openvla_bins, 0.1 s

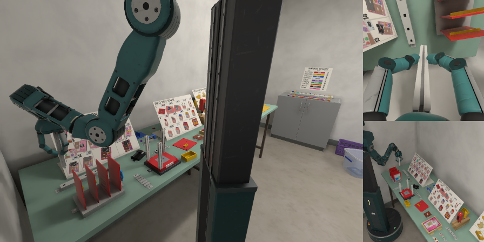R -487 120 658, -1 94 35, 13 35 -93, 12, tips 0 -16 152, 13 8 151, -10 6 152. Base. Camera 559, 1 -94 -35

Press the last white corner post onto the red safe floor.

128 128 129 128 128 128 0 128 128 128 129 128 128 128 128 128 128 128 121
